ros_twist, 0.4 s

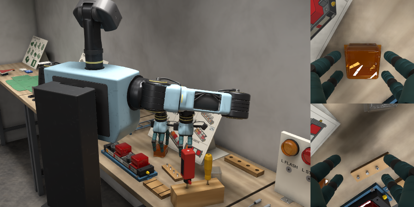R 387 -203 966, 0 0 -100, -91 -41 0, 66, tips 19 -41 131, 19 41 131, -19 41 131, -19 -41 131. L 483 -29 905, 0 0 -100, -98 -20 0, 66, tips 19 41 131, 19 -41 131, -19 -41 131, -19 41 131. Base. Camera -893 -786 1666, 82 47 -33, 49 -87 -1

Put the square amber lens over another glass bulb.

right_twist: {linear: {x: 0.000, y: 0.000, z: 0.000}, angular: {x: 0.00, y: 0.00, z: 0.00}}
right_gripper: {position: 0.066}
right_thumb: {thumb_x: 0.000, thumb_y: 0.000, thumb_z: 0.000}
right_index: {index_x: 0.000, index_y: 0.000, index_z: 0.000}
right_middle: {middle_x: 0.000, middle_y: 0.000, middle_z: 0.000}
right_ring: {ring_x: 0.000, ring_y: 0.000, ring_z: 0.000}
left_twist: {linear: {x: 0.001, y: 0.001, z: -0.015}, angular: {x: 0.00, y: 0.00, z: 0.00}}
left_gripper: {position: 0.040}
left_thumb: {thumb_x: 0.000, thumb_y: -0.013, thumb_z: 0.000}
left_index: {index_x: 0.000, index_y: 0.016, index_z: -0.001}
left_middle: {middle_x: 0.000, middle_y: 0.016, middle_z: -0.001}
left_ring: {ring_x: 0.000, ring_y: -0.016, ring_z: -0.001}
cmd_vel: {linear: {x: 0.000, y: 0.000}, angular: {z: 0.000}}
